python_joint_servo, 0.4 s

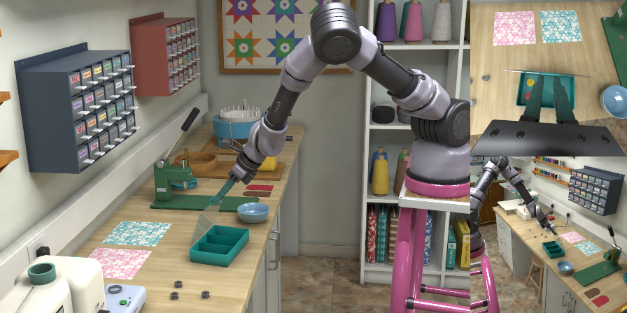R joints 37 51 -45 122 135 28 64, 355 -697 174, 0 -62 -78, -100 0 0, 18. Camera 1855 -51 801, -89 -35 -29, -36 93 -3
arm.servo_j([0.653, 0.884, -0.788, 2.128, 2.362, 0.494, 1.110])
arm.gripper.move(0.018)

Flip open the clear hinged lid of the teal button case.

arm.servo_j([1.040, 0.766, -0.368, 1.907, 2.067, 0.102, 1.375])
